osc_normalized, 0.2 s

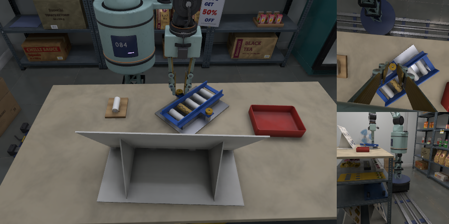R 476 254 921, 1 0 -100, 5 100 0, 33. Base. Camera 1178 183 1495, -70 3 -71, 3 100 1

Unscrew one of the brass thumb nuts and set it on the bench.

[-0.004, -0.002, -0.001, 0.011, 0.003, -0.612, 0.53, 0.000, 0.000, 0.000]
